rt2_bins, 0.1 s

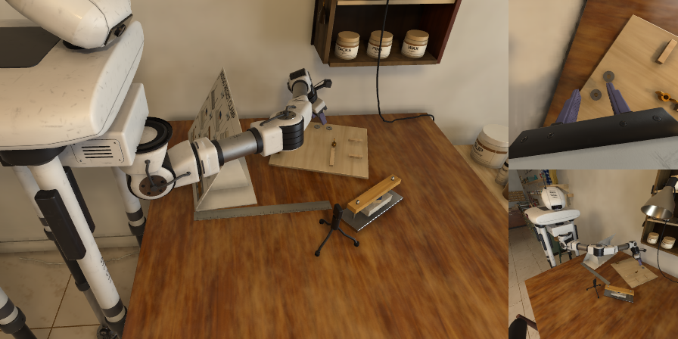R 764 545 850, 44 26 -86, 51 -86 0, 48. Base. Camera 444 -659 1616, 4 76 -65, 100 -5 0

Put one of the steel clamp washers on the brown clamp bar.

0 128 128 125 128 128 128 174 128 128 128
